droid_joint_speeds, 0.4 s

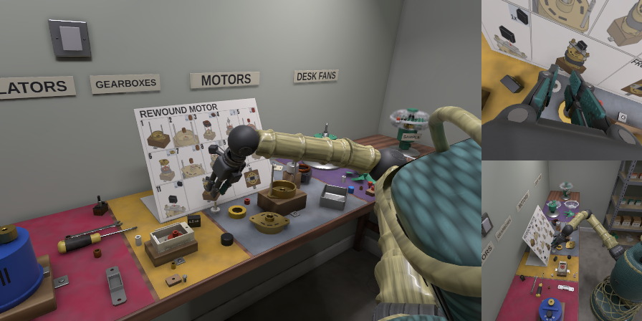R joints 153 71 51 120 -94 -85 64, 655 -444 95, 52 -19 -83, -35 -94 0, 23. Torso joints 413. Camera 175 270 518, 45 -82 -35, -87 -49 2

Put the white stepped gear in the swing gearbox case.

[-0.01, 0.01, -0.01, 0.01, -0.01, 0.03, 0.01, 0.79, 0.000]
